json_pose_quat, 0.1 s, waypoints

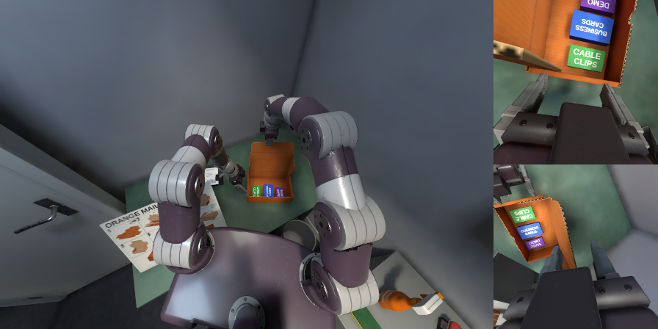R 567 26 1111, 28 5 -96, 94 17 29, 51. L 446 114 865, 9 -46 -88, -98 -18 0, 94. Base. Head 12 54. Camera 12 15 1661, 57 12 -81, 20 -98 0
{"right": {"position": [0.567, 0.026, 1.111], "rotation": [0.094, 0.633, 0.761, 0.109], "gripper": 0.051}, "left": {"position": [0.446, 0.114, 0.865], "rotation": [0.153, 0.745, -0.622, 0.185], "gripper": 0.094}, "base": [0.000, 0.000, 0.000], "head": [0.202, 0.949]}

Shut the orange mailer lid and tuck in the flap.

{"right": {"position": [0.569, 0.026, 1.110], "rotation": [0.093, 0.642, 0.754, 0.108]}, "left": {"position": [0.445, 0.113, 0.858], "rotation": [0.146, 0.745, -0.625, 0.181]}, "base": [0.000, 0.000, -0.001], "head": [0.194, 0.945]}
